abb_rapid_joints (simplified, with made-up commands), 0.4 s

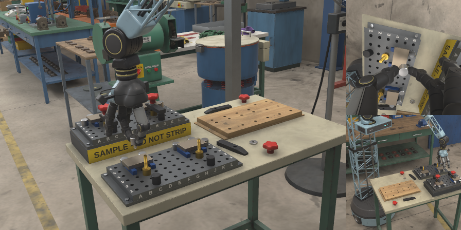R joints -49 77 -30 68 43 46 21, 737 443 119, -1 0 -100, 98 -22 -1, 20, tips 0 -22 176, 30 94 177, 0 21 177, -30 95 176. Torso joints 841. Camera -29 1169 570, 60 -72 -35, -78 -63 -6
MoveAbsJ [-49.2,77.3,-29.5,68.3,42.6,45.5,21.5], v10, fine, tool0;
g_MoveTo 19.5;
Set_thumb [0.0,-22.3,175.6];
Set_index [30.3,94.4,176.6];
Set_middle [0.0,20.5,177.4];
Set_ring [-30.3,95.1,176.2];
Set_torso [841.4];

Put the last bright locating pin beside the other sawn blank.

MoveAbsJ [-50.1,85.6,-32.6,54.3,44.5,50.3,36.3], v200, fine, tool0;
g_MoveTo 5.0;
Set_thumb [0.0,-12.7,171.9];
Set_index [30.3,94.4,176.7];
Set_middle [0.0,5.9,171.7];
Set_ring [-30.3,94.9,176.2];
